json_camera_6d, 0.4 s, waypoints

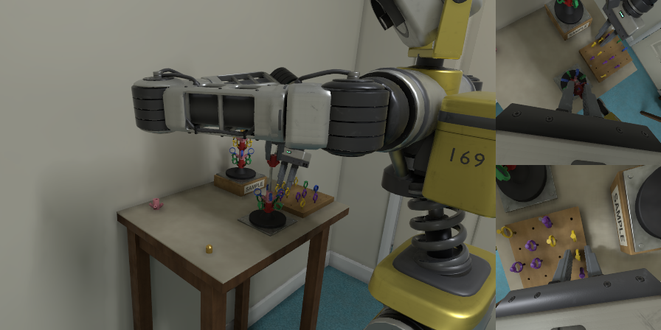R 118 64 1141, -28 96 6, -73 -25 63, 24. L 66 -27 897, -6 69 73, 100 3 5, 17. Base. Camera 454, 5 -95 -31
{"right": {"position": [0.118, 0.064, 1.141], "rotation": [-0.620, -0.133, -0.773, -0.735, -0.247, 0.632], "gripper": 0.024}, "left": {"position": [0.066, -0.027, 0.897], "rotation": [-0.012, -0.727, 0.687, 0.998, 0.030, 0.049], "gripper": 0.017}, "base": [0.000, 0.000, 0.000]}

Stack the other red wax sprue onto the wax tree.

{"right": {"position": [0.118, 0.064, 1.141], "rotation": [-0.620, -0.133, -0.773, -0.735, -0.247, 0.632], "gripper": 0.024}, "left": {"position": [0.064, -0.026, 0.914], "rotation": [-0.010, -0.728, 0.686, 0.998, 0.032, 0.049], "gripper": 0.014}, "base": [0.000, 0.000, 0.000]}
